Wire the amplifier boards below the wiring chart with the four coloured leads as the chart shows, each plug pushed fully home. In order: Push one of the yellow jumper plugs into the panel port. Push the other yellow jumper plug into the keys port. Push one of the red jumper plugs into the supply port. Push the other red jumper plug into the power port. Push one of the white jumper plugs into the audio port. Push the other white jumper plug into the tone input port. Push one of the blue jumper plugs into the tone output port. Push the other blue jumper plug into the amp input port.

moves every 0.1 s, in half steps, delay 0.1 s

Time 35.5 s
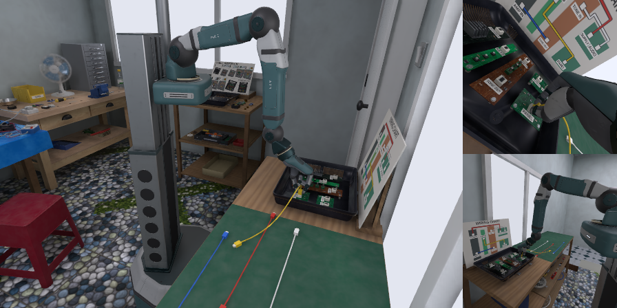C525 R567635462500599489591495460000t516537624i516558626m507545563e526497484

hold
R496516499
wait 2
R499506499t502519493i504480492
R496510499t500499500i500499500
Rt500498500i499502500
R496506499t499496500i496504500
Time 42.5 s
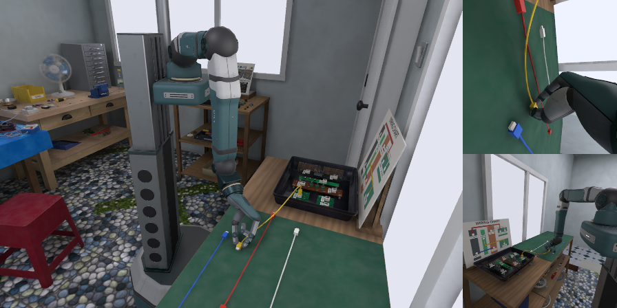C525 R510643402474576441591500459003t515533624i516557625m507544569e493512449

R503506503472484512500
R501504501482490507500
R501502501
hold
R500500500
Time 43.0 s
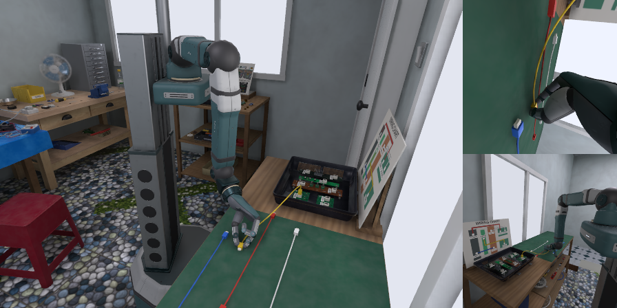C525 R510643402476560424596501471003t515533624i516557625m507544569e494520449

hold
hold
R501472499508504497500t500506499i500495499
R506442503518508493500t501510497i501491497m500500499
R530426526525506488500t501515495i502486495m500500497
R557422550528502485500
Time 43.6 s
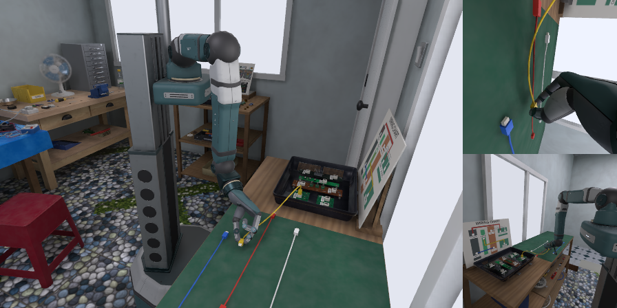C525 R511637403476566429595500468002t515534624i516557626m507544569e494511450

R576428568530500487500t502515495i503485494m500500497
R584434577531496488500m500500497
R590440582530496490500m500500497
R593448585528498488500
R597466589530500487500
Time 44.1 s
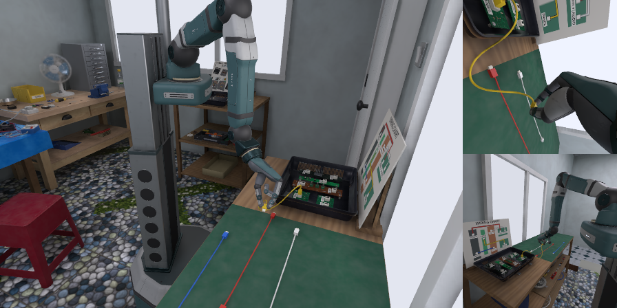C525 R533618424486586451595498469001t515534624i517557625m507544564e505482467

R602484591528502485500
R603494592528502485500
R604498593528504485500
R604500593530506487500
R603500595530506490500
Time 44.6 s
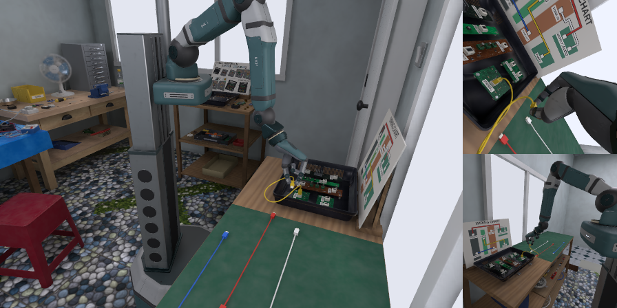C525 R560615449497597476594494465001t515534624i517557625m507544564e517479483

R603504595528506491500
R603510595525504491500
R600524595521502490500
R596536591518502490500
R583546578515500493500
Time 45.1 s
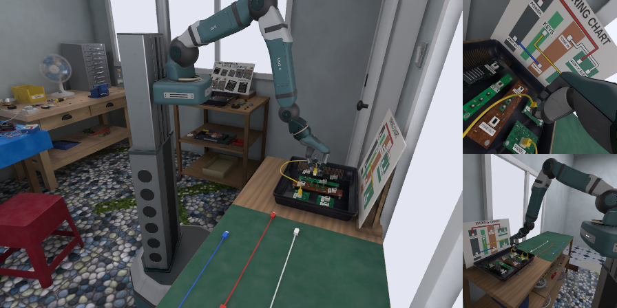C525 R586619474504600499592496460001t515534624i517557625m507544564e529486497

R567550563511500494500
R542546538507500496500
R517540514
R504524504
hold
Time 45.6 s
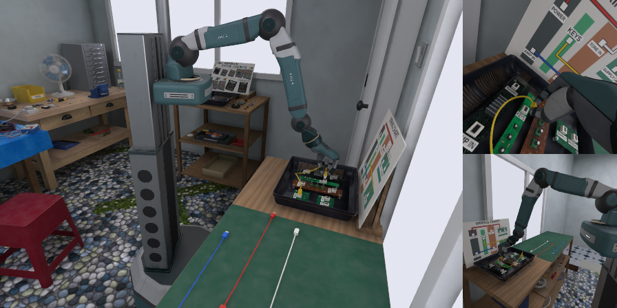C525 R599630486506600506591497460001t515534624i517557625m507544564e535498501

R500500500t503515495i501486495m500501499
hold
hold
hold
R515504531500494497500
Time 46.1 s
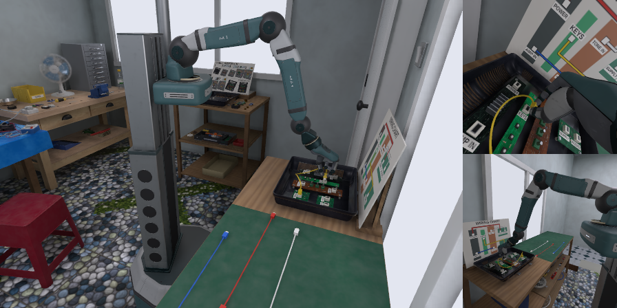C525 R599631486507600506591496460001t516535624i516557626m507545563e535498501

R528508555500490494500
R520516539t502514496i502486495
R506522511
R497514494
R493504487500502500500
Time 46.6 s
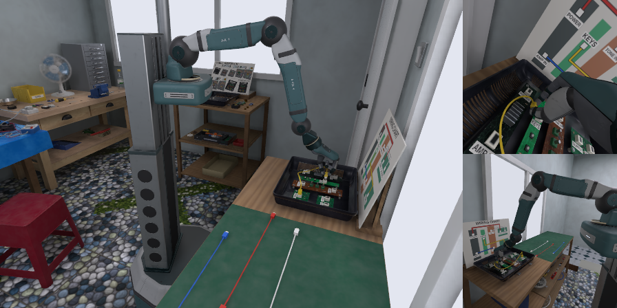C525 R603634493509599507593494464001t516535624i516557626m507545563e537502505

R494498486500504500500
R494494486
R493494485500502500500
R493496485500502500500
R496492490500502500500
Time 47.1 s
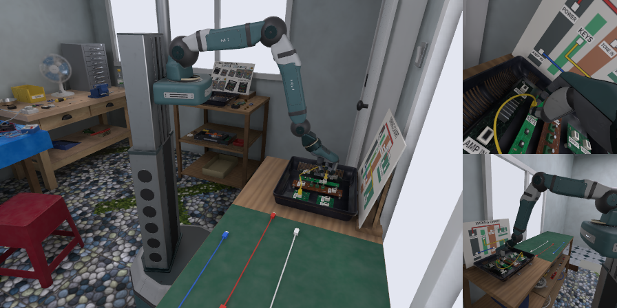C525 R601633489509599506592494462001t517535624i516557626m507545563e536502503

R497486492500502500500
R491484483500504500500
R486488478500504500500
R490496485500504500500t500513495
hold
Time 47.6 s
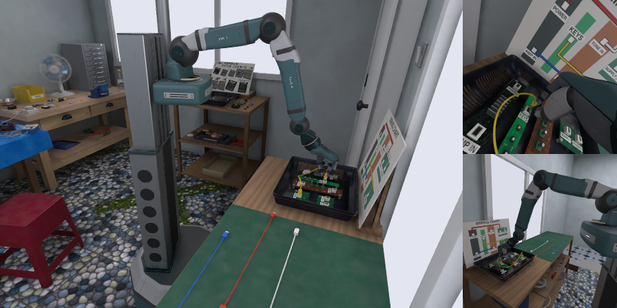C525 R599631486509599506591494459001t517535624i516557626m507545563e535499501

hold
hold
R503500508497496500500t500512496i502487495
R507502518496492499500t500511497i502488496
R507506515t500510497i502489496
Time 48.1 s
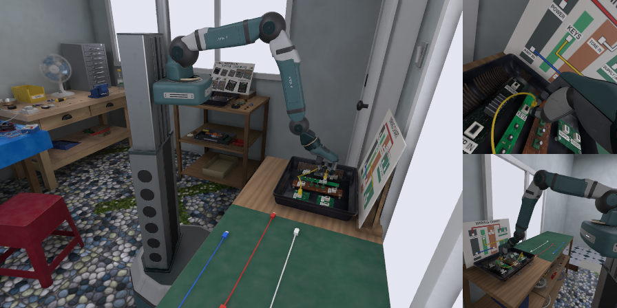C525 R599631486510599505592493460001t516535624i516557626m507545563e535499502

R504510507t500510497i501490496
R503508500t500509497i501491497
R500506497
R497504494
R496504493t500508498
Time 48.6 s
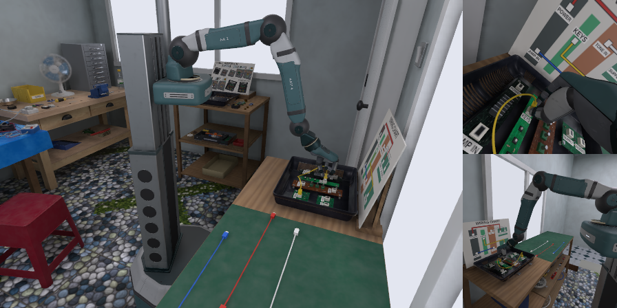C525 R600632487510599505592493462002t516534624i516557626m507545563e535501502

R497502494
R499502496
R499502499
R499502499500500500500
hold
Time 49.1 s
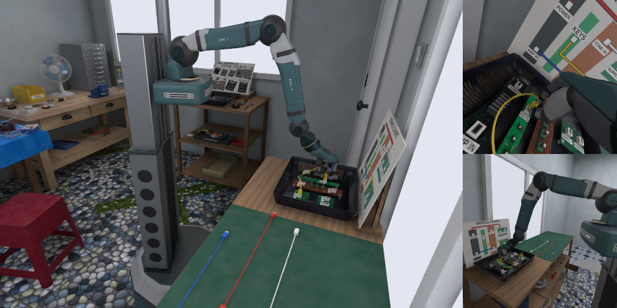C525 R599633486510599504592492461002t516534624i516557626m507545563e535501501

R500502500t500512496i502488496m500500501
R499506501t501523491i504477490m500499502
R499512501t504535483i507466481
R497516503t504536482i507464479m499500500
R497516503m500501499
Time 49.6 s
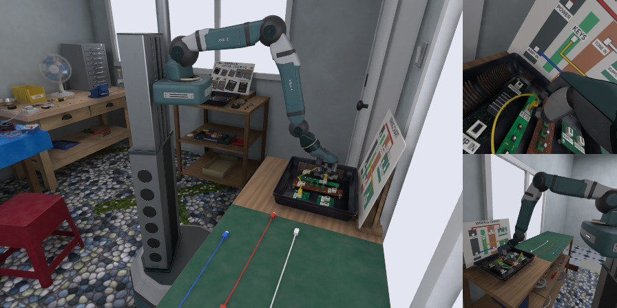C525 R599633486510599504592492461000t515536624i517557626m507544564e536502501

R499518504
R497520503
R497520503
hold
R499520504
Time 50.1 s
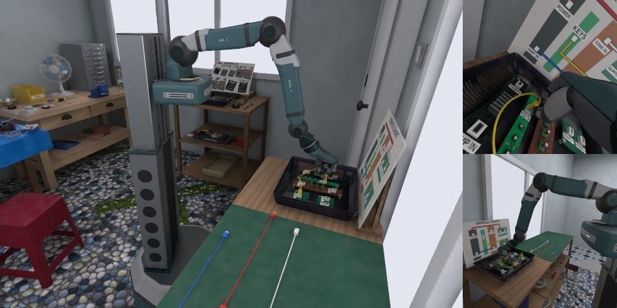C525 R599634486511599504592492461000t514536623i516557625m507545563e536502501

hold
R497520503
R497520503
hold
hold
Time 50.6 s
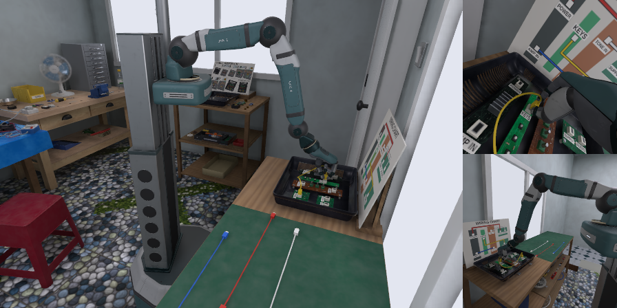C525 R599634486511599504592492461000t514536623i516557625m507545563e536502501

R497520506497496503500
R499522507493488504500
R499522507489484506500
R499522507487482507500
R499522507490486507500
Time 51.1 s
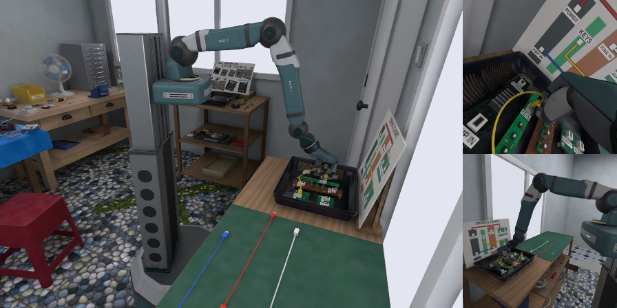C525 R599635487508600498595491471000t514536623i516557626m507545563e536503502

R497522506496492504500
R497522506501500501500
R496522504507508498500
R496520504508508500500
R497522506
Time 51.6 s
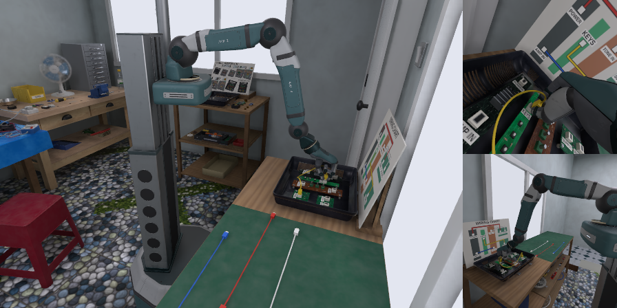C525 R599635487509600498595491470000t514537623i516557626m507545563e536503502

hold
R496522507501500501500
hold
hold
hold
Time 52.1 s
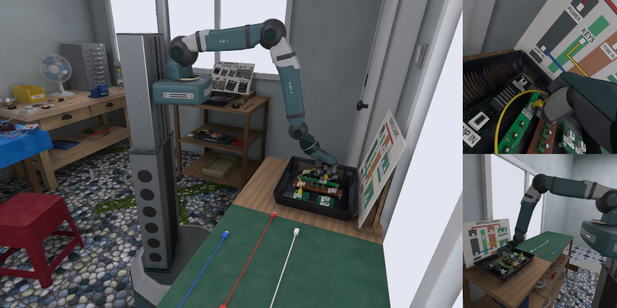C525 R599636487509600499595491469000t513537623i516558626m507545563e536504502

R496522507496494504500
R497522509489484506500
R497524509485478507500
R496524510483478506500i508462478m500500499
R497520509487482504500
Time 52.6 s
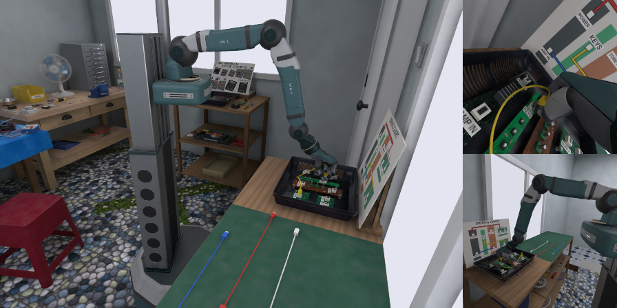C525 R599636487507599491598491480000t513542622i517552624m507545563e536504502

hold
R497524506503500503500
R496524504510510501500
R496526504510510501500
R497526506506504503500
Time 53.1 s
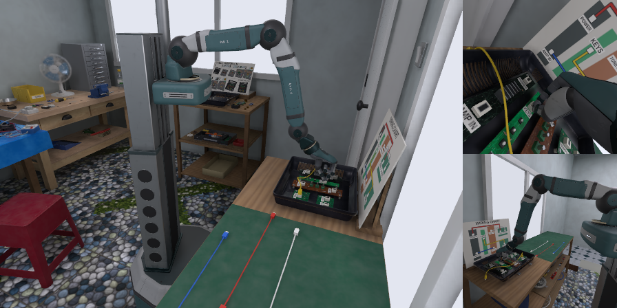C525 R599636487508599491598491480000t513542622i517552625m507545562e537505502

hold
hold
hold
hold
R503504500500500500500
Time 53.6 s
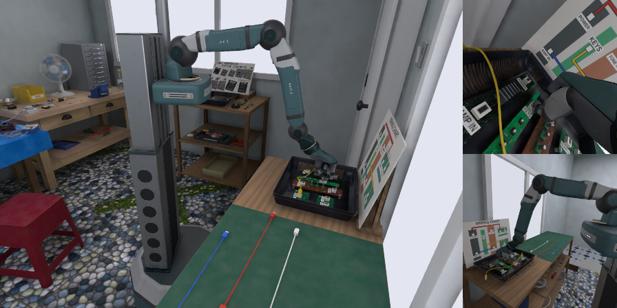C525 R599636487508599491598491480000t513541622i517552625m507545562e537505502

R500506503501500501500t505524489i505474485
R497508506503500503500t504517493i504479490
R497504506t504513495i503483492
R499500507501500504500t503510496i502486493
R499498507t503508497i502487494
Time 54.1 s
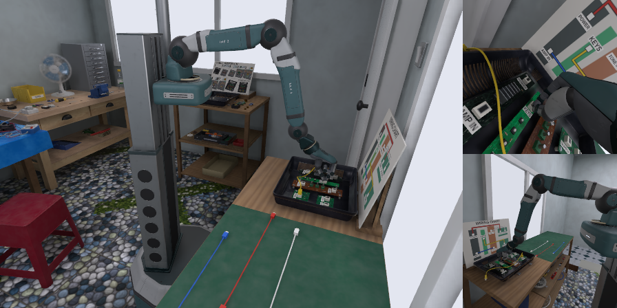C525 R599636487507599492598491480000t514542622i517553625m507545562e536504502

R499496504501500501500t503506498i502489495
R499488501504506499500t503504499i502489496
R497482500510512496500i502490496
R494486497514520494500t502503499
R494496492517524491500i501492497
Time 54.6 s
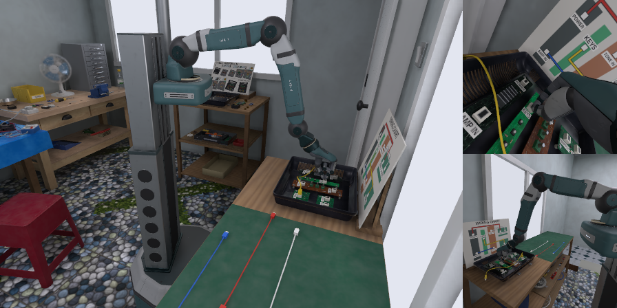C525 R598634487509600498595491471000t515541623i517551624m507545562e536501502

R496500490517524488500t501500502i500500501m499498512
R497500494510516493500i500499501
Rt501501501
R500500500500500500500
R500494500t501503499i501496499
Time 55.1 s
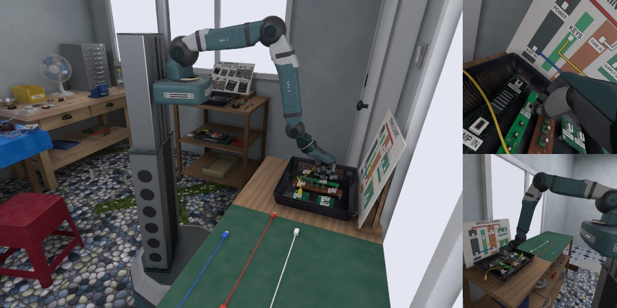C525 R598633486514599505591489459000t515540625i517553626m506543574e535502501

R500474500t501498500i500501500
R500456511504502499500t501492500i499509500
R501456540514508497500t500489500i498513500
R505464566524514495500
R507476585530518495500t500494500
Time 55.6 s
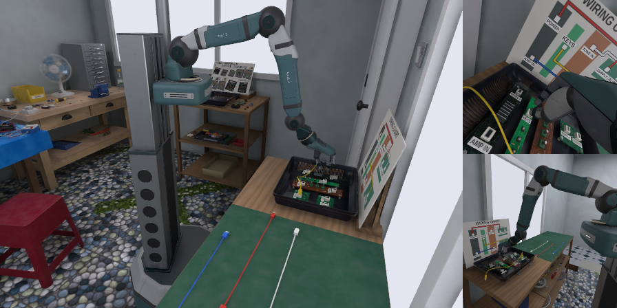C525 R598624494517598513588491453007t515531624i516562626m506543574e534493505

R508490592532518495500
R510508585527514495500
R514518569521510495500
R512522548514506497500
R509520528506502497500
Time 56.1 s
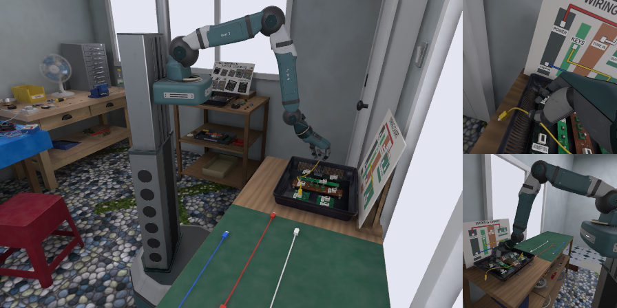C525 R601626515523592532582500442011t515528624i515564626m506543574e537495515

R504512513503500497500
hold
hold
R500512503t500503500i500496500
R501522504t500504499i500496499
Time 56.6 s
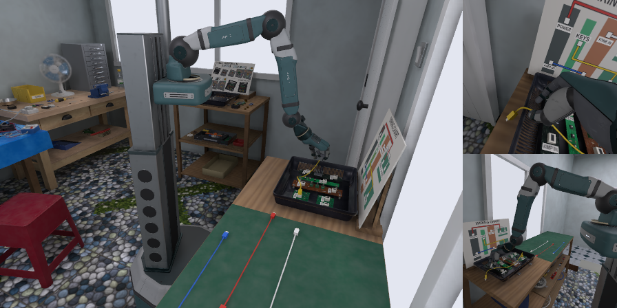C525 R602628516524591533582500442010t515529624i515564626m506543574e538497516

R503524506500498500500t500508498i501492498m500500497
R504518504t500502499i500497499m501500500
Rt500503499i500495499m500500499
R500502500t501505499i501494498m500500497
hold
